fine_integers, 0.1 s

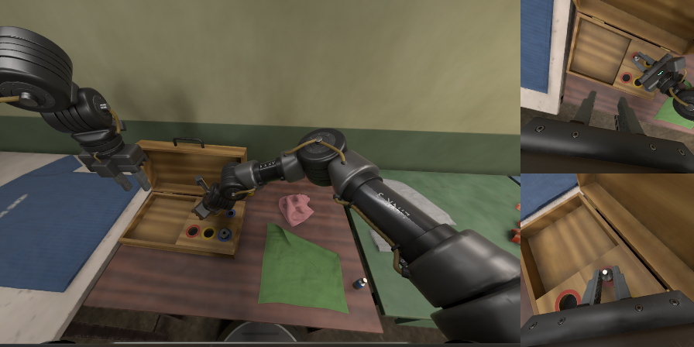R 516 230 63, 33 56 -76, 86 -50 0, 20. L 436 330 283, 0 0 -100, 0 -100 0, 40. Base. Head 0 45. Camera 131 0 634, 71 0 -71, 0 -100 0
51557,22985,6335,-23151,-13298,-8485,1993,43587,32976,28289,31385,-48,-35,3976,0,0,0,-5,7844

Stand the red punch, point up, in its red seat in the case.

51575,23003,6119,-23165,-13264,-8386,3294,43604,32958,28304,31387,-47,-36,3976,0,0,3,19,7847
